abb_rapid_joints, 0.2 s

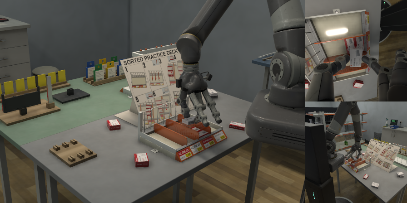R joints 50 24 40 134 -31 43 -152, 392 -59 109, -12 9 -99, -83 54 15, 34, tips 0 -30 176, 30 115 165, 0 27 178, -30 118 163. Torso joints 756. Base. Camera 20 1178 680, 37 -85 -37, -91 -41 3
MoveAbsJ [49.7,23.8,40.2,134.3,-30.7,42.5,-152.2], vmax, fine, tool0;
g_MoveTo 33.9;
Set_thumb [0.0,-30.3,175.6];
Set_index [30.3,115.2,165.0];
Set_middle [0.0,26.9,178.3];
Set_ring [-30.3,117.7,163.2];
Set_torso [755.7];
Set_base [0.0,0.0,0.0];

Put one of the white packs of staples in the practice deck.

MoveAbsJ [57.5,23.6,40.2,135.4,-33.9,45.5,-166.6], vmax, fine, tool0;
g_MoveTo 18.9;
Set_thumb [0.0,-28.0,175.0];
Set_index [30.3,115.2,164.0];
Set_middle [0.0,23.7,177.6];
Set_ring [-30.3,118.2,162.9];
